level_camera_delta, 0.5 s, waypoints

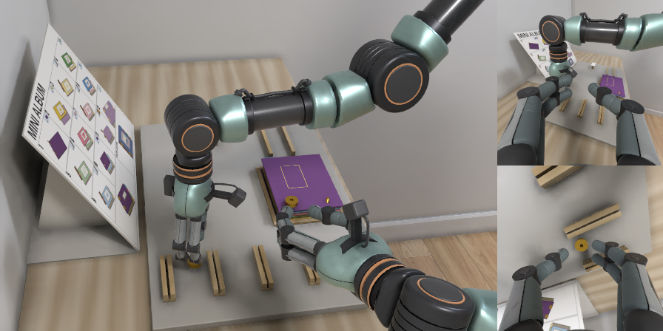R -67 692 725, 0 100 0, -19 0 -98, 34, tips 0 -26 145, 12 25 147, -12 25 147. L 88 509 587, -45 20 87, 89 0 46, 23, tips 0 21 145, 12 -20 146, -12 -19 146. Base. Camera 1554, 2 59 81, 100 -3 0

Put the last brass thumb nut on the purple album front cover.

R499532500500500500499t500500500i500500500m500501500 L500500500500500500501t500500500i500500500m500500500 B500500500
